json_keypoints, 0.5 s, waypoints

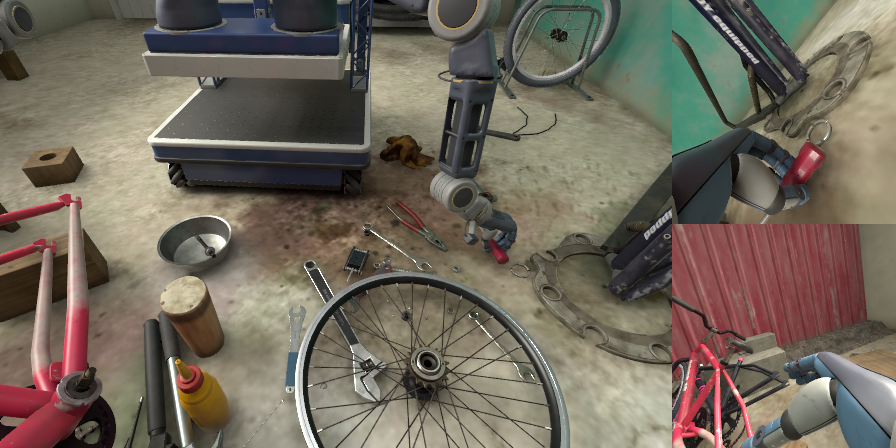R 535 -417 411, 68 61 -41, 71 -69 15, 81, tips 13 -10 103, 18 89 104, 3 90 105, -11 90 102. L 480 609 25, -2 21 -98, 12 -97 -21, 20, tips 13 -18 105, 18 -51 105, 3 -50 105, -10 -47 102. Camera 1055 269 598, -74 -6 -67, -8 100 -1
{"right": {"points": [454.1, -490.0, 460.2, 499.6, -382.0, 403.8, 571.1, -451.1, 418.8], "thumb": [12.5, -10.3, 103.3], "index": [17.8, 89.0, 104.3], "middle": [3.3, 89.6, 105.3], "ring": [-10.6, 89.9, 102.2]}, "left": {"points": [482.5, 584.5, 142.8, 482.0, 589.7, 21.3, 477.1, 628.6, 29.6], "thumb": [13.0, -18.0, 104.6], "index": [17.8, -50.9, 105.4], "middle": [3.5, -50.4, 104.8], "ring": [-10.4, -47.1, 102.2]}}

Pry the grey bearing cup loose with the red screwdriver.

{"left": {"points": [488.1, 577.0, 228.0, 487.8, 588.5, 107.9, 485.3, 613.4, 113.0], "thumb": [13.4, -34.1, 100.8], "index": [17.1, -40.9, 102.1], "middle": [3.5, -47.4, 103.7], "ring": [-10.4, -45.1, 101.2]}}
